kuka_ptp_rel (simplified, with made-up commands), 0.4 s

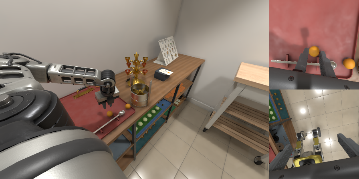R joints 152 34 -119 93 -41 99 -130, 369 -163 1254, 0 0 -100, 0 -100 0, 110. L joints 89 98 -109 128 -114 85 114, 265 446 891, -4 26 -96, 98 -16 -8, 26. Torso joints 426. Base. Head 45 38. Camera 101 61 1311, 56 56 -62, 71 -71 0

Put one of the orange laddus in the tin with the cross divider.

R: PTP_REL {A1 -0.04, A2 -0.08, A3 0.01, A4 -0.12, A5 0.01, A6 0.04, A7 -0.03}
L: PTP_REL {A1 -1.90, A2 -1.37, A3 -1.70, A4 -1.49, A5 -1.26, A6 -3.00, A7 1.06}
L: GRIP(50.4)
